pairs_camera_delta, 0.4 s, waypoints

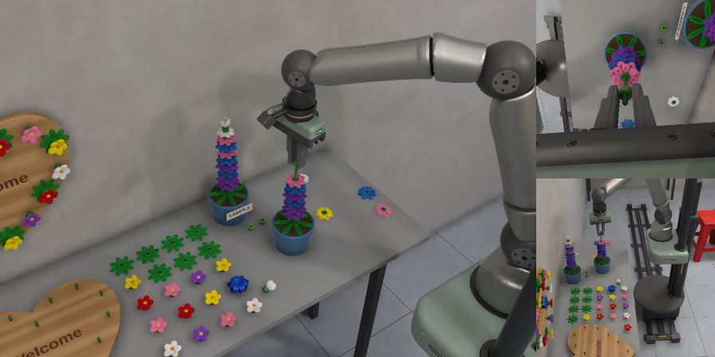R 62 -41 1234, -1 75 66, -69 -48 54, 15. Camera 1050, 1 -75 -66

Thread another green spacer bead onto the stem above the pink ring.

position x=+0 y=+29 z=+25 rotation rx=+0.0 ry=-0.1 rz=+0.1 grip=+11
